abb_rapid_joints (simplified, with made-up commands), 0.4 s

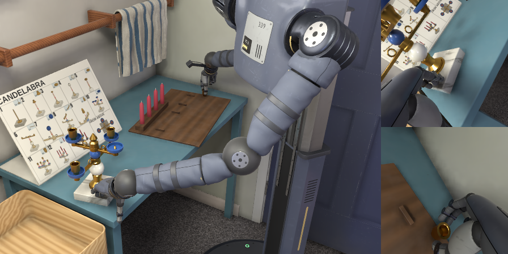R joints -43 18 64 69 18 -42 53, -98 -726 39, 0 0 -100, -34 -94 0, 34, tips 15 22 124, 24 71 125, 6 71 125, -10 40 66, -21 39 59. L joints 33 -1 -41 45 68 -48 -80, 533 -66 32, 12 -16 -98, -11 98 -17, 96, tips 15 12 123, 21 -106 124, 4 -106 125, -13 -107 122, -28 -104 102. Torso joints 847. Base. Camera 735 935 882, -36 -79 -49, -91 40 3
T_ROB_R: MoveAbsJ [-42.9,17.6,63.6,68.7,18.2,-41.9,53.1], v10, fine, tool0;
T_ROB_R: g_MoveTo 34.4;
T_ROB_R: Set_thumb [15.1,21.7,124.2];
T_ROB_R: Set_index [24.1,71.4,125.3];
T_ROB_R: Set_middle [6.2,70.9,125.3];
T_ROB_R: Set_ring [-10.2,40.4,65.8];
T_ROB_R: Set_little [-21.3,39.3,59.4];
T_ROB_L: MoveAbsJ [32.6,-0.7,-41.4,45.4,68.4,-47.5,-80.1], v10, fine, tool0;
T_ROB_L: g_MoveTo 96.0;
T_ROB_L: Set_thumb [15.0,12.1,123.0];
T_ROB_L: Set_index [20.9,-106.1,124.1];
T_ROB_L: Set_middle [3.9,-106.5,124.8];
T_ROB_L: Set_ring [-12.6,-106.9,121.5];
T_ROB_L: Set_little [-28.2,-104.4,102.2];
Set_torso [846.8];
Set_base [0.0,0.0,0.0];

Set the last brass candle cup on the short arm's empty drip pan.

T_ROB_R: MoveAbsJ [-42.6,17.6,63.7,68.8,17.6,-42.4,53.6], v10, fine, tool0;
T_ROB_R: g_MoveTo 21.8;
T_ROB_R: Set_thumb [15.1,26.9,124.1];
T_ROB_R: Set_index [24.1,63.4,125.3];
T_ROB_R: Set_middle [6.3,63.4,125.2];
T_ROB_R: Set_ring [-10.2,40.3,65.8];
T_ROB_R: Set_little [-21.0,39.5,59.1];
T_ROB_L: MoveAbsJ [32.9,-0.9,-41.7,44.7,68.0,-47.6,-79.9], v10, fine, tool0;
T_ROB_L: g_MoveTo 95.9;
T_ROB_L: Set_thumb [15.0,12.0,123.1];
T_ROB_L: Set_index [20.8,-105.1,123.9];
T_ROB_L: Set_middle [4.0,-103.7,125.9];
Set_base [0.0,-0.1,0.0];
